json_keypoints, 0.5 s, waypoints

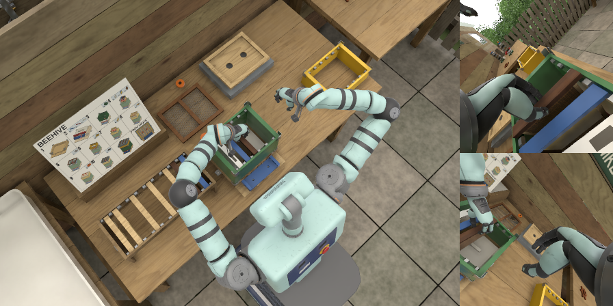R 427 -301 384, 0 0 -100, 100 0 0, 34, tips 13 16 104, 18 62 105, 3 63 105. L 485 -150 200, -3 -6 -100, 1 100 -6, 17, tips 13 -23 104, 18 -53 106, 3 -53 105. Base. Camera 48 284 1740, 26 -22 -94, -66 -75 -1
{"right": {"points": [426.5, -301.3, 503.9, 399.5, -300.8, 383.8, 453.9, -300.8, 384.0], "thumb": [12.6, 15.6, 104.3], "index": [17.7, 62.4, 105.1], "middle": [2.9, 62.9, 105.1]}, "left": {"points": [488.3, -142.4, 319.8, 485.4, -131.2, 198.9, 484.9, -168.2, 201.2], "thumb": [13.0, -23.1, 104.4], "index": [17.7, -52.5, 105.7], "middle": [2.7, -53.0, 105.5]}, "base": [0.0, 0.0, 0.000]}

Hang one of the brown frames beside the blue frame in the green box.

{"right": {"points": [426.3, -301.3, 504.0, 399.2, -300.9, 383.9, 453.8, -300.9, 384.0], "thumb": [12.8, 15.7, 104.3], "index": [17.7, 62.4, 105.2], "middle": [3.0, 63.0, 105.0]}, "left": {"points": [483.7, -142.4, 307.6, 483.4, -138.9, 187.2, 483.1, -161.0, 188.5], "thumb": [15.0, -40.1, 99.3], "index": [17.1, -41.4, 102.2], "middle": [3.0, -48.4, 103.8]}, "base": [0.1, 0.1, 0.000]}
